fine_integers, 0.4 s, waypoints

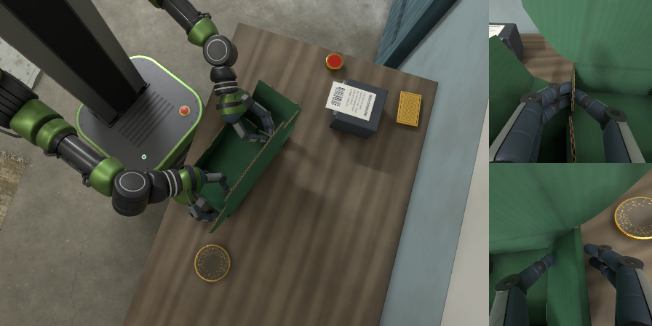R 602 -95 51, 61 15 -78, 5 -99 -15, 47, tips 0 -32 145, 12 28 146, -12 36 147. L 585 116 50, 90 0 -43, 1 -100 1, 0, tips 0 9 144, 12 -5 146, -12 -5 146. Base. Camera 710 -117 929, -14 15 -98, 78 63 -1
60226,-9544,5143,-28226,17,-9737,4670,0,-3178,14476,1151,2843,14589,-1152,3562,14663,58517,11562,4962,26594,159,16688,0,0,941,14424,1152,-509,14634,-1152,-466,14563,0,0,0

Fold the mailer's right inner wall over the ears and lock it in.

60355,-10129,3382,-29296,-579,-10082,3685,0,-2644,14469,1152,2407,14582,-1152,3121,14663,58576,11330,4322,26360,222,17200,0,0,-926,13451,1152,948,13919,-1152,1006,13903,2,-2,-1
